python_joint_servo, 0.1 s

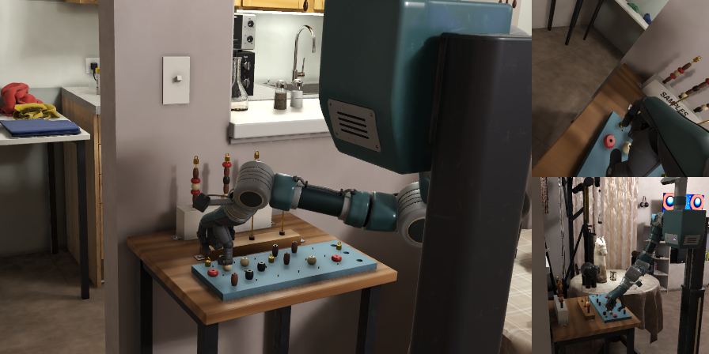R joints 21 8 -56 95 -10 -76 54, 479 92 51, 5 0 -100, 100 9 5, 23, tips 16 19 108, 17 71 107, 6 43 74, -10 40 66, -21 39 59. Torso joints 837. Base. Camera -636 640 574, 83 -49 -26, -50 -86 5
arm.servo_j([0.359, 0.143, -0.982, 1.667, -0.172, -1.320, 0.942])
arm.gripper.move(0.023)
arm.move_thumb(0.016, 0.019, 0.108)
arm.move_index(0.017, 0.071, 0.107)
arm.move_middle(0.006, 0.043, 0.074)
arm.move_ring(-0.010, 0.040, 0.066)
arm.move_little(-0.021, 0.039, 0.059)
torso.move(0.837)
base.move(0.000, 0.000, 0.000)

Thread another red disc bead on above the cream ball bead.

arm.servo_j([0.359, 0.145, -0.980, 1.667, -0.170, -1.319, 0.941])
arm.gripper.move(0.022)
arm.move_thumb(0.016, 0.020, 0.106)
arm.move_index(0.017, 0.070, 0.107)
arm.move_middle(0.006, 0.043, 0.075)
arm.move_ring(-0.010, 0.040, 0.067)
